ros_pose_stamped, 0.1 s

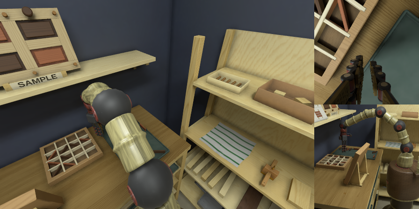R 643 -283 81, 0 0 -100, 26 -97 0, 13. Base. Camera 20 111 771, 38 -71 -59, -88 -48 0
pose: {position: {x: 0.6428, y: -0.2828, z: 0.0812}, orientation: {x: -0.992, y: -0.129, z: -0.002, w: 0.001}}
gripper: {position: 0.0133}
base: {forward: 0.0000, left: 0.0000, turn_left: 0.000}

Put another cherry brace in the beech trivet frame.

pose: {position: {x: 0.5965, y: -0.3335, z: 0.0814}, orientation: {x: -0.998, y: -0.060, z: 0.002, w: 0.000}}
base: {forward: 0.0001, left: 0.0000, turn_left: 0.000}
